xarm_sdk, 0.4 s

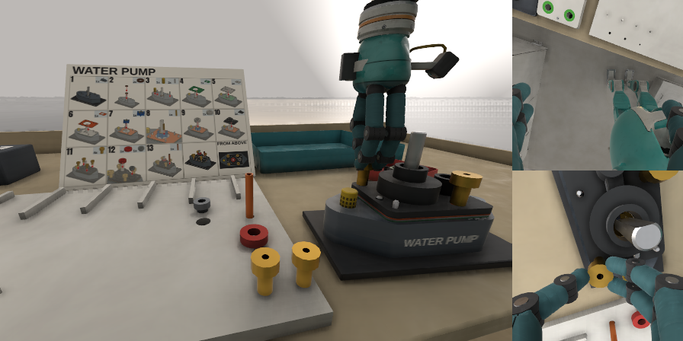R 379 -325 110, -1 0 -100, -82 57 1, 16, tips 0 -16 144, 12 16 146, -12 17 146. L 344 275 398, 0 0 -100, 0 -100 0, 126, tips 0 75 145, 12 -74 147, -12 -74 147. Base. Head -29 18. Camera 190 -45 188, 83 -45 -31, -48 -88 0
right.set_servo_cartesian([379.0, -324.8, 110.0, 179.7, -0.4, -125.0])
right.set_gripper_position(105)
right.move_thumb(0.0, -16.4, 144.2)
right.move_index(11.5, 15.9, 145.8)
right.move_middle(-11.5, 16.7, 145.7)
left.set_servo_cartesian([343.8, 275.3, 397.7, 180.0, 0.0, 0.1])
left.set_gripper_position(850)
left.move_thumb(0.0, 75.1, 145.4)
left.move_index(11.5, -74.1, 146.5)
left.move_middle(-11.5, -74.1, 146.5)
base.move(0.0, 0.0, 0.0)
head.move(-28.6, 18.3)

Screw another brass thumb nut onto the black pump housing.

right.set_servo_cartesian([377.1, -325.9, 111.2, 180.4, -0.4, -179.2])
right.set_gripper_position(3)
right.move_thumb(0.0, -2.9, 138.5)
right.move_index(11.5, 4.9, 141.8)
right.move_middle(-11.5, 4.1, 141.7)
left.set_servo_cartesian([343.7, 275.4, 397.7, 180.0, 0.0, 0.1])
base.move(0.1, 0.0, 0.0)
head.move(-28.4, 18.2)
